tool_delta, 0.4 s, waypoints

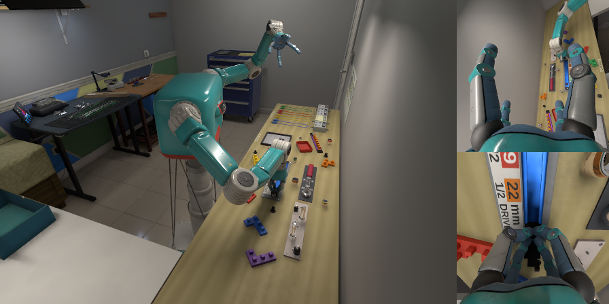R 203 716 851, 0 100 0, 42 0 -91, 3, tips 0 -8 122, 8 0 123, 0 9 123, -10 0 123. L 264 200 1244, 12 42 -90, -99 -5 -15, 126, tips 0 73 123, 73 0 123, 0 -73 123, -73 0 123. Base. Camera 745, -1 52 85, 100 2 0

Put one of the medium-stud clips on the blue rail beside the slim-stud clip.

R591414502500500500497t500520486i470500476m500470475r530500476 L500500500
